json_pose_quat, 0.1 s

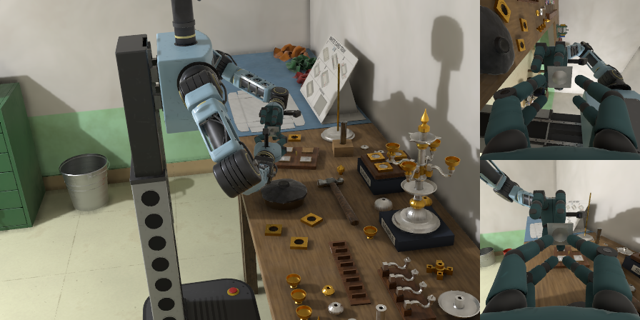R 297 -12 185, 34 94 0, 94 -34 0, 19, tips 19 -17 130, 19 18 131, -19 11 129, -19 -10 129. L 290 21 210, -34 -94 -10, -3 -9 100, 42, tips 18 29 131, 19 -29 131, -19 -29 131, -19 29 131. Base. Camera 9 -1685 967, 9 89 -45, 99 -14 -6
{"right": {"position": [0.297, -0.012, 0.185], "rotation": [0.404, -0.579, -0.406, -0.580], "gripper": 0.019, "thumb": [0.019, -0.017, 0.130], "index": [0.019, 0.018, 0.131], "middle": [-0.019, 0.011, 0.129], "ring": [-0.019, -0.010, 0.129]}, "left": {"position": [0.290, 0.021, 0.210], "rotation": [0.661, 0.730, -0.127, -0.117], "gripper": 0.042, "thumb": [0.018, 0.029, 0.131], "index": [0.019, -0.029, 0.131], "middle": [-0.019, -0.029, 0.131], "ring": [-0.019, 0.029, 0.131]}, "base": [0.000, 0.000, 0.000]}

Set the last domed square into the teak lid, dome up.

{"right": {"gripper": 0.004, "thumb": [0.019, -0.014, 0.129], "index": [0.019, 0.013, 0.129], "middle": [-0.019, 0.012, 0.129], "ring": [-0.019, -0.011, 0.129]}, "left": {"position": [0.289, 0.016, 0.209], "rotation": [0.659, 0.732, -0.126, -0.118]}}
